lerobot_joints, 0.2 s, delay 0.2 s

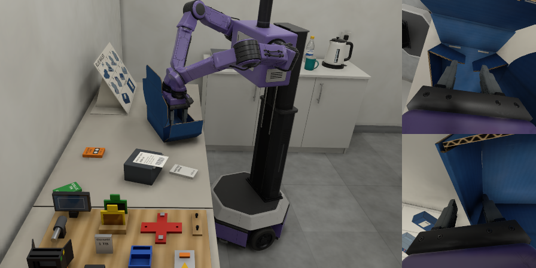R joints 120 -8 25 94 -68 -39 92, 546 -84 45, 37 -17 -91, -6 98 -21, 56. L joints 108 29 51 97 -56 -70 -9, 507 135 81, 1 0 -100, 100 6 1, 51. Torso joints 749. Base. Camera 956 1496 793, -34 -81 -47, -93 36 6
{"right_j1.pos": 120.1, "right_j2.pos": -8.5, "right_j3.pos": 25.1, "right_j4.pos": 93.7, "right_j5.pos": -68.5, "right_j6.pos": -39.4, "right_j7.pos": 92.1, "right_grip.pos": 60, "left_j1.pos": 108.2, "left_j2.pos": 29.4, "left_j3.pos": 51.4, "left_j4.pos": 96.6, "left_j5.pos": -56.4, "left_j6.pos": -70.2, "left_j7.pos": -9.1, "left_grip.pos": 55, "t1.pos": 749.5, "forward.pos": 0.0, "left.pos": 0.0, "turn_left.pos": 0.0}

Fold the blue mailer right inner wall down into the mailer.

{"right_j1.pos": 120.9, "right_j2.pos": -9.3, "right_j3.pos": 22.6, "right_j4.pos": 102.1, "right_j5.pos": -107.8, "right_j6.pos": -35.2, "right_j7.pos": 130.6, "right_grip.pos": 59, "left_j1.pos": 107.5, "left_j2.pos": 29.3, "left_j3.pos": 51.2, "left_j4.pos": 96.1, "left_j5.pos": -56.3, "left_j6.pos": -70.1, "left_j7.pos": -9.5, "left_grip.pos": 55, "t1.pos": 748.7, "forward.pos": -0.1, "left.pos": 0.0, "turn_left.pos": 0.0}
